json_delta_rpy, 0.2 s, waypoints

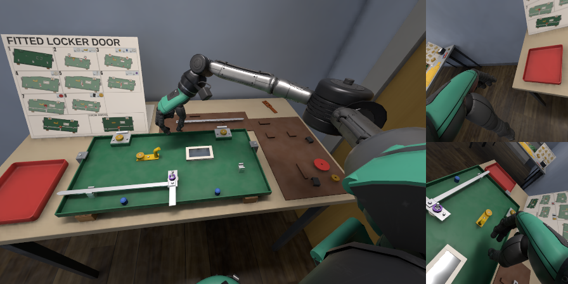R 560 -162 116, 1 0 -100, 24 97 0, 20, tips 15 30 124, 24 64 125, 6 64 125, -10 40 66, -21 39 60. L 399 399 260, 1 -1 -100, -94 -34 -1, 96, tips 15 12 123, 21 -106 124, 4 -106 125, -13 -107 122, -28 -104 102. Base. Head -30 40. Camera 117 -42 499, 60 -38 -70, -49 -87 5

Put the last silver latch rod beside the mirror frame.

{"right": {"position": {"x": 11.1, "y": -23.2, "z": 0.3}, "rotation": {"roll": 0.1, "pitch": 0.0, "yaw": -9.0}, "thumb": {"thumb_x": 0.2, "thumb_y": 0.7, "thumb_z": 0.0}, "index": {"index_x": 0.0, "index_y": -0.2, "index_z": 0.0}, "middle": {"middle_x": 0.0, "middle_y": 0.1, "middle_z": 0.0}, "ring": {"ring_x": 0.0, "ring_y": 0.1, "ring_z": -0.4}, "little": {"little_x": 0.2, "little_y": 0.1, "little_z": 0.0}}, "left": {"position": {"x": -0.1, "y": -0.1, "z": 0.1}}, "base": {"forward": -0.1, "left": -0.1, "turn_left": 0.0}, "head": {"pan": 0.1, "tilt": -0.1}}
